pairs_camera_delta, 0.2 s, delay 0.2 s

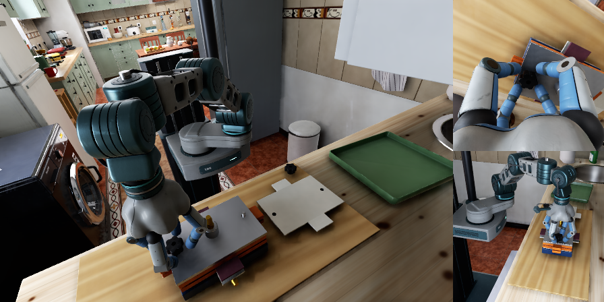R -104 183 426, 12 81 58, 99 -15 0, 44, tips 0 -31 157, 32 0 157, 0 31 157, -32 0 157. Base. Camera 484, -11 -81 -58

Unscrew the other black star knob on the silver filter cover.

position x=+0 y=+0 z=-1 rotation rx=+6.4 ry=+44.2 rz=+31.9 thumb thumb_x=+0 thumb_y=+0 thumb_z=+0 middle middle_x=+0 middle_y=+0 middle_z=+0 ring ring_x=+0 ring_y=+0 ring_z=+0 | base forward=+0 left=+0 turn_left=+0.0
